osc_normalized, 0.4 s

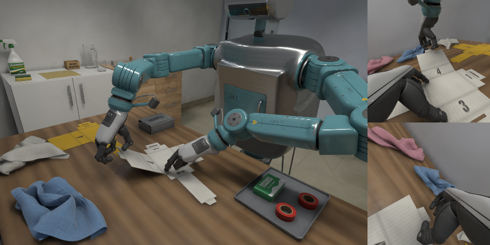R 665 -25 62, -21 -12 -97, 95 23 -23, 21, tips 16 22 106, 17 72 108, 6 44 75. L 499 54 14, -3 -54 -84, -100 6 0, 56, tips 18 2 125, 17 -95 126, 6 -44 73. Base. Camera 851 504 408, -57 -72 -40, -79 61 3

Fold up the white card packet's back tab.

[0.008, -0.003, -0.289, 0.011, 0.039, -0.057, 0.56, 0.000, 0.000, 0.000, 0.000, 0.000, 0.000, 0.000, 0.000, 0.000, 0.000, 0.000, 0.000, 0.000, 0.000, 0.000, -0.15, 0.000, 0.000, 0.000, 0.000, 0.000, 0.000, 0.000, 0.000, 0.000, 0.000, 0.000, 0.000]
